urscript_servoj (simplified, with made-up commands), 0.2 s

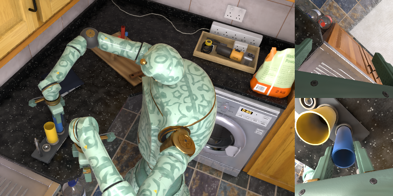R joints 111 21 -116 84 -98 86 7, 526 -109 130, 0 0 -100, 43 -90 0, 35. L joints 120 56 -88 120 158 -127 112, 377 239 295, 0 0 -100, 0 100 0, 110. Torso joints 354. Base. Camera 328 776 1256, -16 -65 -75, -99 14 9
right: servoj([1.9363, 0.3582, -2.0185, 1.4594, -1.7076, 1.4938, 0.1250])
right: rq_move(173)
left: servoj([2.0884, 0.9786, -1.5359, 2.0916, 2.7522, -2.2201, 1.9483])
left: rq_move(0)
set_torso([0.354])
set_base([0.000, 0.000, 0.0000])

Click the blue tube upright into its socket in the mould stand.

right: servoj([1.9202, 0.3587, -2.0224, 1.4596, -1.7161, 1.4773, 0.1340])
right: rq_move(255)
set_base([0.000, 0.000, 0.0005])
